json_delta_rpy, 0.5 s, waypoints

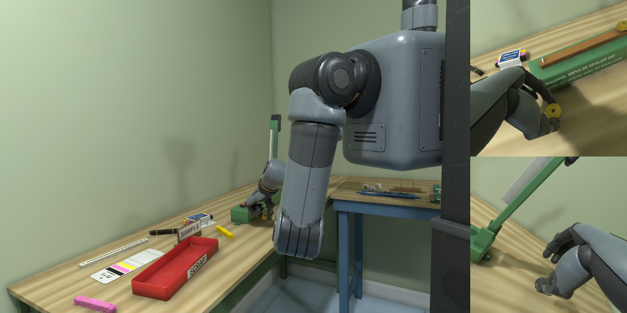R 775 -198 171, 30 18 -94, 81 46 35, 37, tips 17 20 124, 26 73 125, 6 74 124, -13 40 67. L 540 135 39, 16 -33 -93, -80 -60 7, 10, tips 16 -27 123, 25 -63 124, 6 -44 64, -13 -42 57. Camera -396 584 392, 93 -35 -13, -36 -93 -5

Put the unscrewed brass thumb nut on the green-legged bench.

{"right": {"position": {"x": -0.2, "y": -0.5, "z": 0.0}, "rotation": {"roll": 0.0, "pitch": 0.0, "yaw": -0.1}, "grip": 0.39, "thumb": {"thumb_x": 0.1, "thumb_y": -0.3, "thumb_z": 0.0}, "index": {"index_x": 0.1, "index_y": 0.2, "index_z": 0.0}, "middle": {"middle_x": 0.0, "middle_y": 0.2, "middle_z": 0.1}, "ring": {"ring_x": 0.0, "ring_y": 0.0, "ring_z": 0.2}}, "left": {"position": {"x": -1.6, "y": -1.2, "z": -21.8}, "rotation": {"roll": -0.1, "pitch": 0.1, "yaw": 0.0}, "grip": 0.00, "thumb": {"thumb_x": 2.4, "thumb_y": -12.1, "thumb_z": -3.1}, "index": {"index_x": -1.0, "index_y": 11.3, "index_z": -3.9}, "middle": {"middle_x": 0.0, "middle_y": 0.0, "middle_z": -0.1}, "ring": {"ring_x": 0.2, "ring_y": 0.7, "ring_z": 0.8}}}
